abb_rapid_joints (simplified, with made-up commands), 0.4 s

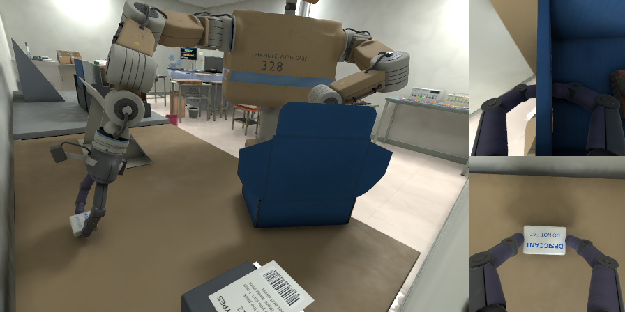R joints 89 40 -122 57 -56 -8 -100, 510 -535 40, 22 -35 -91, -85 -53 0, 55, tips 0 -39 146, 0 33 146. L joints 78 -8 -115 83 -71 -45 -84, 435 54 9, 57 6 -82, 4 -100 -4, 4, tips 0 12 129, 0 -9 130. Torso joints 519. Base. Camera 928 -316 352, -91 16 -38, 14 99 8
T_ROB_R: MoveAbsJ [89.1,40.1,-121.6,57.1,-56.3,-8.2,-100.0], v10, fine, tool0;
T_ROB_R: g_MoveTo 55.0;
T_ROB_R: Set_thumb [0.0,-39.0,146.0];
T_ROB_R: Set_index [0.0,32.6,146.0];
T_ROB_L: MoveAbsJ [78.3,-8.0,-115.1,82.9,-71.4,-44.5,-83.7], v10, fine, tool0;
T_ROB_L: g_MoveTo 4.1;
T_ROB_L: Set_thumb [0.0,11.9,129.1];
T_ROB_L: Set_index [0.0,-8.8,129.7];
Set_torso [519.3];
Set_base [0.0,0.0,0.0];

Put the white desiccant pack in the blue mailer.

T_ROB_R: MoveAbsJ [98.0,42.9,-119.8,75.9,-64.8,-11.2,-100.2], v200, fine, tool0;
T_ROB_R: g_MoveTo 40.0;
T_ROB_R: Set_thumb [0.0,-29.0,144.5];
T_ROB_R: Set_index [0.0,20.7,144.1];
T_ROB_L: MoveAbsJ [78.3,-8.1,-115.2,82.7,-71.2,-44.6,-83.8], v10, fine, tool0;
T_ROB_L: g_MoveTo 0.1;
T_ROB_L: Set_thumb [0.0,-0.1,122.0];
T_ROB_L: Set_index [0.0,11.2,115.7];
